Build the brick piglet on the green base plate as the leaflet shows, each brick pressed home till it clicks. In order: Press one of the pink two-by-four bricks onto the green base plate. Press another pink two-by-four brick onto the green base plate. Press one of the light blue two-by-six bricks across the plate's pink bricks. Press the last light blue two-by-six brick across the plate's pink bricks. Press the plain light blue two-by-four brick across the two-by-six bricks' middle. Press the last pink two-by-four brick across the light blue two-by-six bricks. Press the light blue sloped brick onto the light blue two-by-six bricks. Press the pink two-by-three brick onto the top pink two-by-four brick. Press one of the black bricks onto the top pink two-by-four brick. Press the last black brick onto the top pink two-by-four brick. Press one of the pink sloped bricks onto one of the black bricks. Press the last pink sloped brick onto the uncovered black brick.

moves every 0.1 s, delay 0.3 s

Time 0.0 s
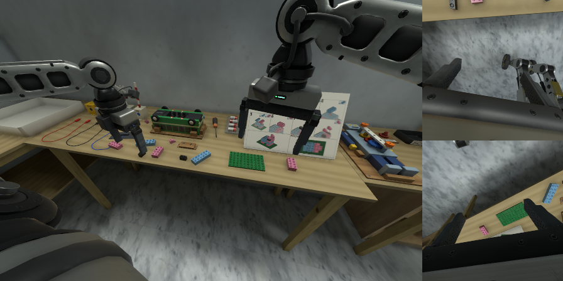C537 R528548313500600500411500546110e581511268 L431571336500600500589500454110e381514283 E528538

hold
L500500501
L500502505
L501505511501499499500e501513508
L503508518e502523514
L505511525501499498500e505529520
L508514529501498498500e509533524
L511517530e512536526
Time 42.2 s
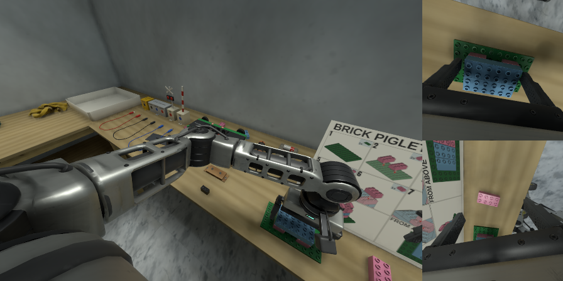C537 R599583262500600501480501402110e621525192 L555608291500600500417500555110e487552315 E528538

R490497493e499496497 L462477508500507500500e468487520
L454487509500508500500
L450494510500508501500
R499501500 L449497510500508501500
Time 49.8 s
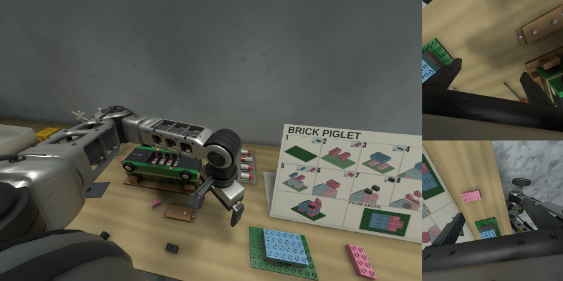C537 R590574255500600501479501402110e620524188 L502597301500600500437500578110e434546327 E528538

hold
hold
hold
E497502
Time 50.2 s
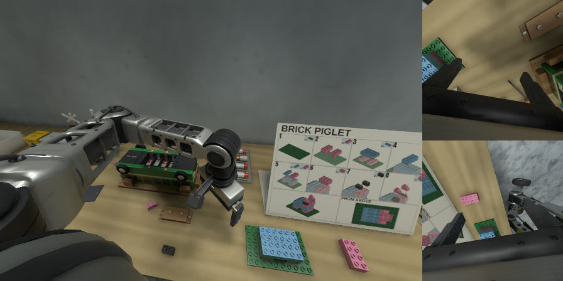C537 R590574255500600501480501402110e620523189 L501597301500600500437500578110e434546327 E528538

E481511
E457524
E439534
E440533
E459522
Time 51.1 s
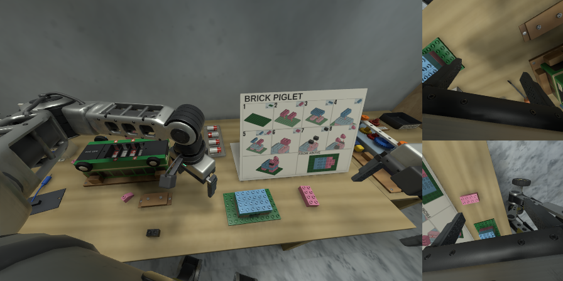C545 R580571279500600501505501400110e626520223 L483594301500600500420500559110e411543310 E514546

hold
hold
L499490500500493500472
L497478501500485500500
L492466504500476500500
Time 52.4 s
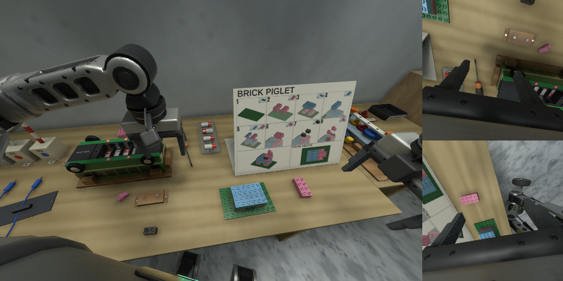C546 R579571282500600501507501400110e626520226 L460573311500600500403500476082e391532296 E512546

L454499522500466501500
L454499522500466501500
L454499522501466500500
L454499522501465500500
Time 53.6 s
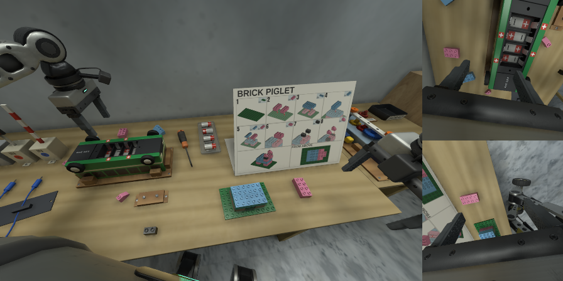C546 R579571282500600501507501400110e626520226 L401571338501600500521499402082e374528272 E512546

L480513510501481501500
L491509505501490500500
hold
hold
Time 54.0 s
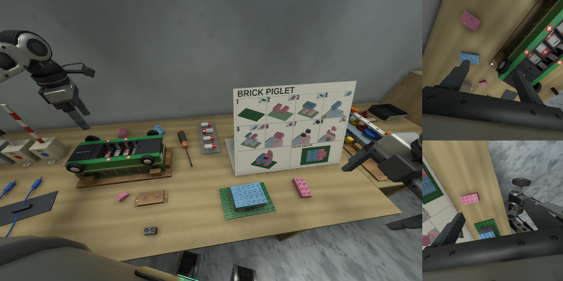C546 R579571282500600501507501400110e626520226 L387574345500600499556499417082e375529274 E512546

hold
L500500500
R500501501 L499501502
R498506506 L495505511
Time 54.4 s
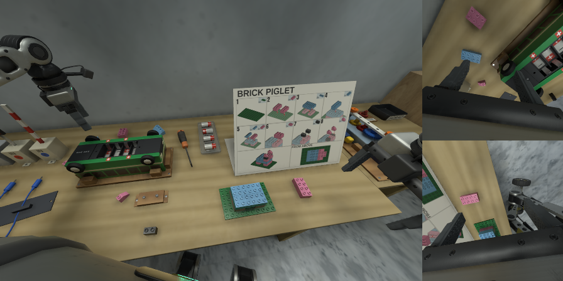C546 R579571282500600501507501400110e626520226 L386576345501600500560500420082e375529274 E512546

R496513512 L490510520500501501500
R495522521 L479518523
R493529527 L470525519500502500500
R492533530 L467535507500502500500
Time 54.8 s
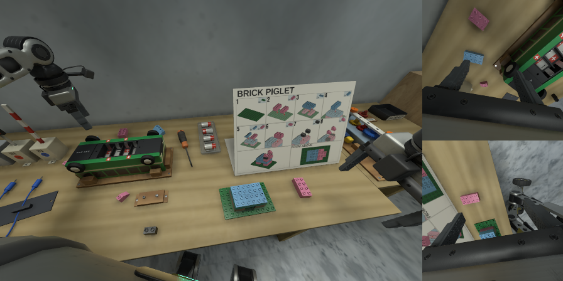C546 R578574284500600501507501400110e626520229 L383578350500600500560500420082e377530278 E512546

R491533530 L471541497
R492534528500501500500 L480539494501501501500
R493534525 L490531497
R496529517e491506522 L497517499500501500500
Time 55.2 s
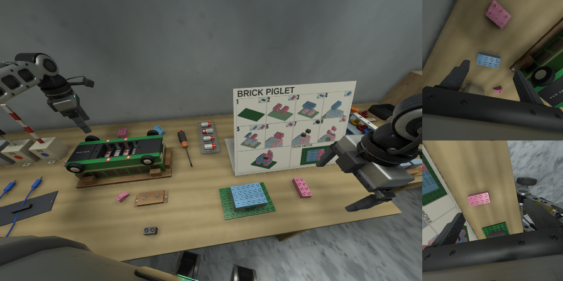C546 R575585295500600500507500400110e624521239 L372590354500600499558499419082e380532282 E512546

R498522509 L500506500
R499511504
hold
hold
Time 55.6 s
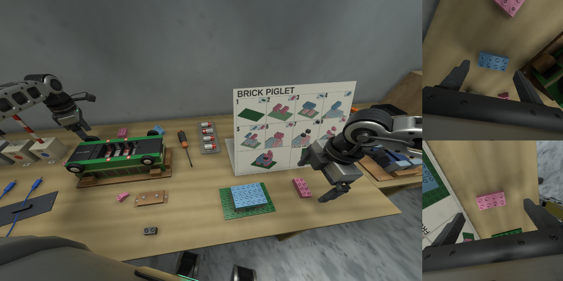C546 R573599304500600500507500400110e620524252 L368601352500600500557500418082e380536282 E512546

hold
R500500500
L500500500
L500505500
L500512499
L500519499
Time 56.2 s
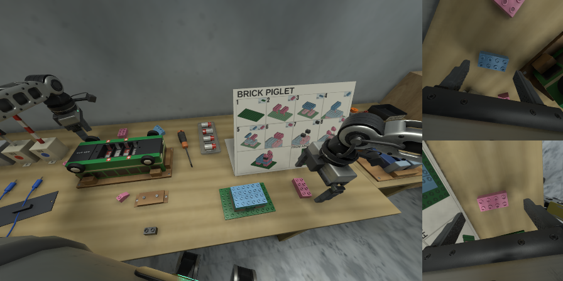C546 R572601304500600500506500400110e619525253 L368601352500600500557500418082e380536282 E512546

L500522500500499500500
L500520500
L500515500
L500508500
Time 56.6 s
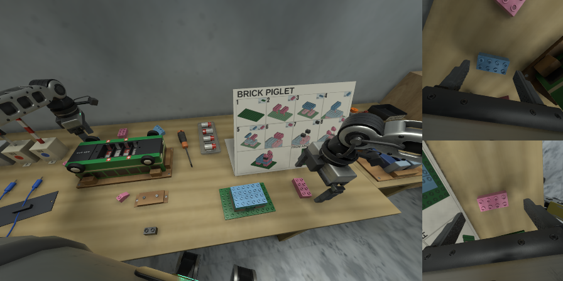C546 R572601304500600500506500400110e619525253 L368607352500600500557500418082e381538283 E512546

hold
hold
L500500500500500500460
L500500500500500500460
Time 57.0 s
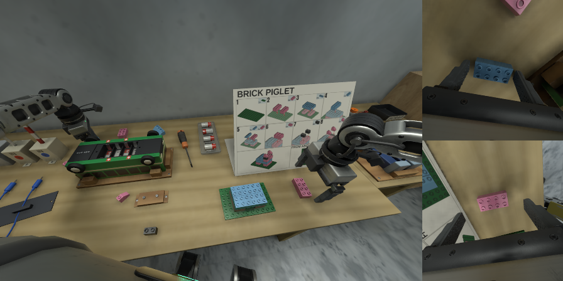C546 R572601304500600500506500400110e619525253 L368612352500600500558500418082e382540283 E512546

L500500500500500500460
L500500500500500500490
L500500500500500500490
L500500500500500500490
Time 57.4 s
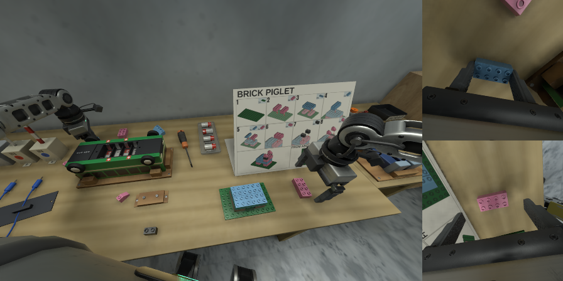C546 R572601304500600500506500400110e619525253 L368612352500600500558500418063e382540283 E512546

L500498500
L500488500
L500476500
L502461499500502500500
L504451498500503500500
L509447496500503500500
L515450494500503500500
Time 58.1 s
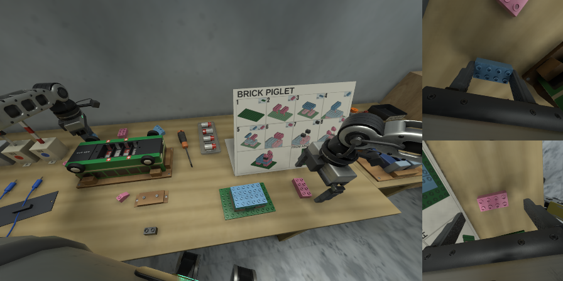C546 R572601304500600500506500400110e619525253 L369605352500600500557500418063e381538282 E512546

L526457490500504500500
L535466486500504500500
L543480483499503500500
L549492481499503499500
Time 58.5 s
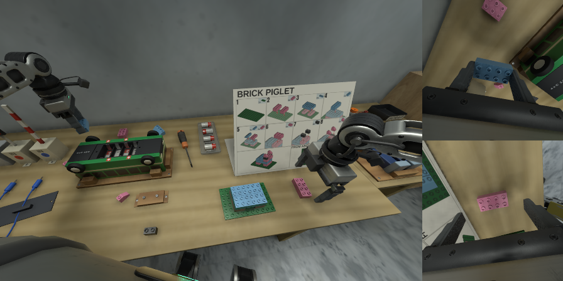C546 R572601304500600500506500400110e619525253 L376581350499600501553501415063e377531277 E512546

L552498480499504499500
L551499480500503499500
L552500481500503499500e500498503
L552500481499504499500e503498508
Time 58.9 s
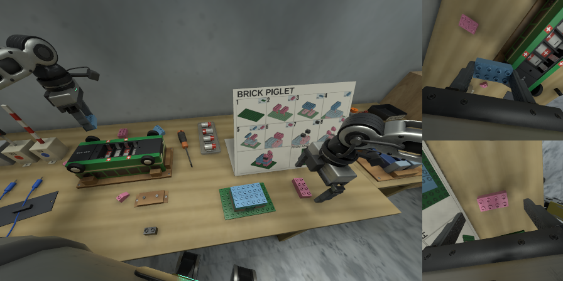C546 R572601304500600500506500400110e619525253 L393576343499600500549501413063e375530274 E512546

L552499481499504499500
L551499480500503500500
L552499480500503500500
L551499480499503499500
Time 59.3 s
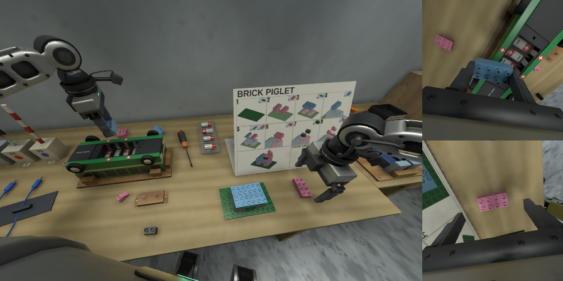C546 R572601304500600500506500400110e619525253 L415575335499600500544500410063e375529274 E512546

L551499480499504499500
L551499480500504500500e520502528
L551498481500503500500
L551498481500503499500
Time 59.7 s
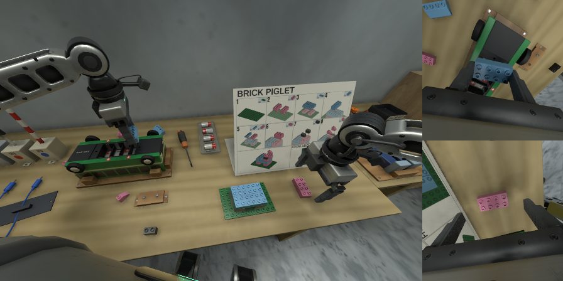C546 R572601304500600500506500400110e619525253 L439574326499600500539500408063e381531285 E512546

L551499481500504499500
L551499480500504500500
L551498480499503500500
L550498481500503500500
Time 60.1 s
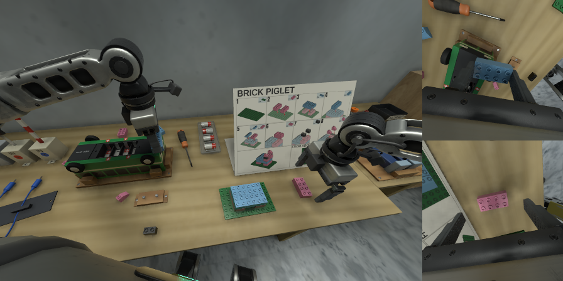C546 R572600304500600500506500400110e619525253 L459573319499600501535501406063e390531295 E512546

L550499481500503499500e547495524
L551499480500503499500e547487521
L551498480500504499500e551486517
L551498480500504500500e555491513
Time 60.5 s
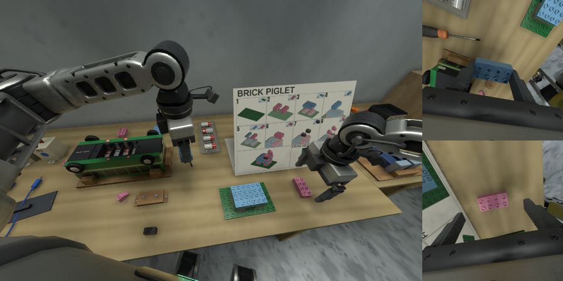C546 R572600304500600500506500400110e619525253 L483573309499600500530501405063e413532311 E512546

L551499481500503500500
L550504481500503499500
L546515482500504499500
L539527484500504499500
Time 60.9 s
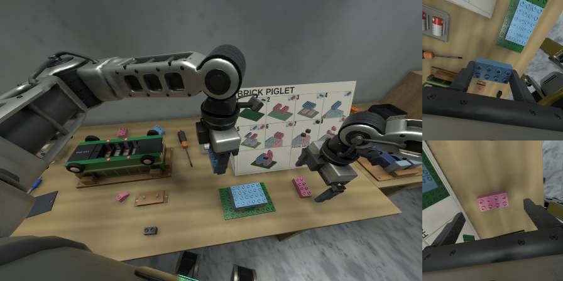C546 R572601304500600500506500400110e619525253 L502572302499600500525501403063e430528316 E512546

L528539489500503499500
L518547494500503499500
L509542497500503500500
L503531499500502500500
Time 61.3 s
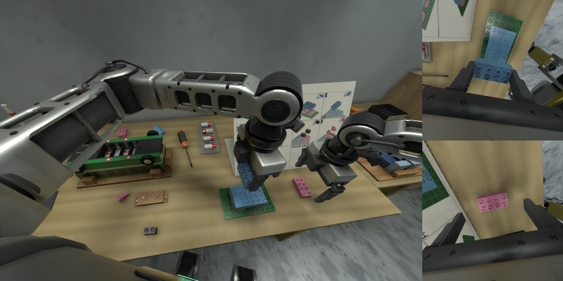C546 R572601304500600500506500400110e619525253 L522583295499600501520501402063e454533316 E512546

L500516500
L499505500
hold
L500500500
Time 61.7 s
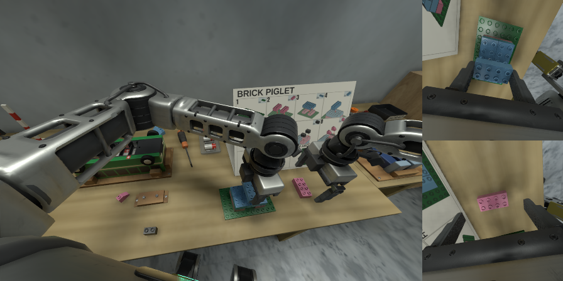C546 R572601304500600500506500400110e619525253 L525597294499600501517501402063e456541315 E512546

L500501500
L500504500
L499507499
L500508500
L500506500
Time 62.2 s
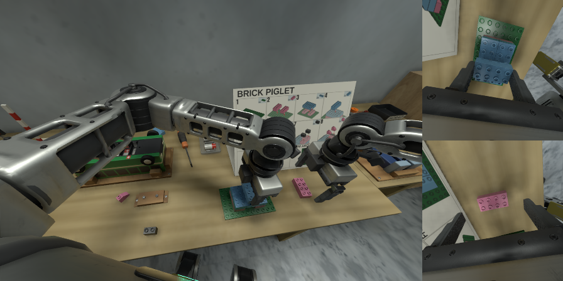C546 R572601304500600500506500400110e619525253 L524597294499600501517501402063e456541315 E512546

L500503500499501500500
hold
hold
L500501500
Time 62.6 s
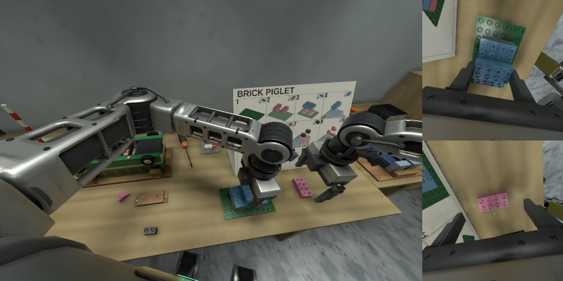C546 R572601304500600500506500400110e619525253 L524600294499600501517501402063e456542315 E512546

R500501500500500500472 L500502500
R500506500 L500505500
R501512500 L500508500e500500500
R501518500 L500512500500500500500
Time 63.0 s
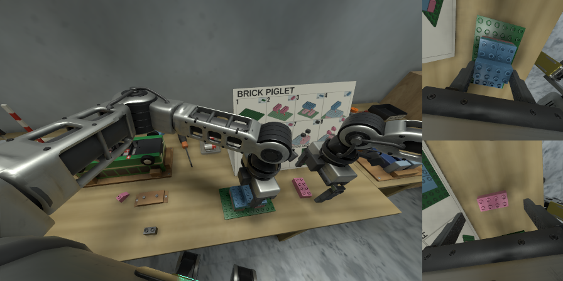C546 R572601304500600500506500400099e619525253 L524600294499600500517500401063e455543315 E512546

R500522500 L500516500
R500520500 L500514500
R500516500 L500512500
R501509501 L500507500
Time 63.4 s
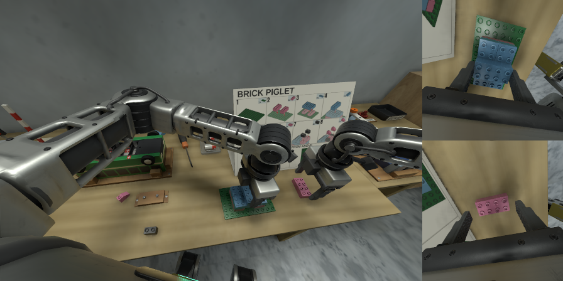C546 R573608304500600500506500400082e619528255 L525601294500600500517500401063e456542315 E512546

R501503501 L500501500
L500500500
hold
hold
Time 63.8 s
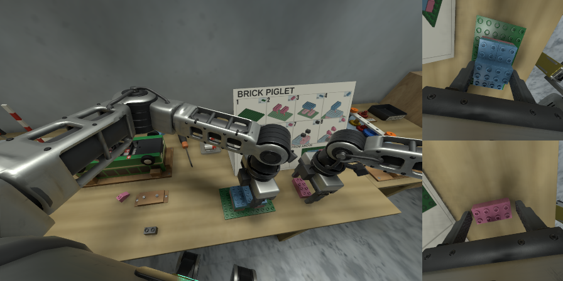C546 R573612304500600500506500400082e618530255 L524601294500600500517500401063e455542315 E512546

hold
R500500500499500499460 L500500500500500500519
R500500500499500499460
R500500500500500500460
R500500500500500500490
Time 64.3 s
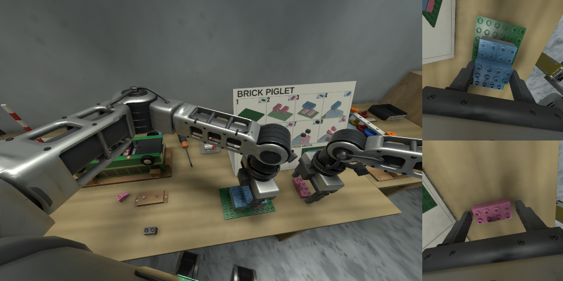C546 R573612304500600500506500400082e618530255 L524601294500600500517500401063e455542315 E512546

R500500500500500500490
R500500500500500500490
R500499500 L500498500
R500490500 L500488499
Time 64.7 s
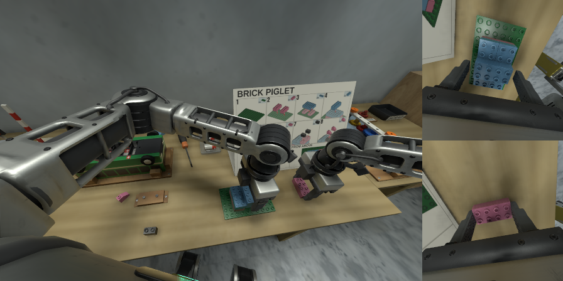C546 R573612304501600499506499400063e618530255 L524601294500600500517500401082e455542315 E512546

R498478500 L498476502500499500500
R490468498500499500500 L489471515500497500500
R479463496500497500500e498483504 L479475528500494500500e487491502
R466468494500496500500e492484514 L471486539500492500500e463489505
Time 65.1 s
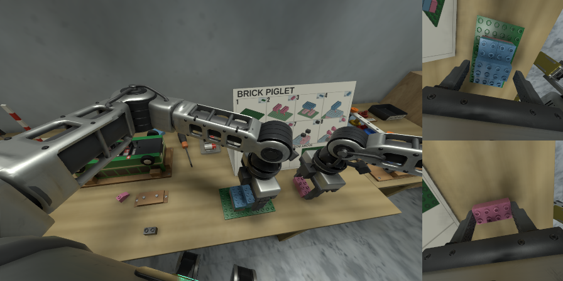C546 R573609304500600500506500400063e618529255 L524597294500600500517500401082e455541315 E512546

R457478492499497500500e488489522 L467497544499492500500
R452486490499497500500e483493528 L465502546500492500500
R451489490500497500500e478493531 L465503545500492500500
R451493490500497500500 L464504544500492500500
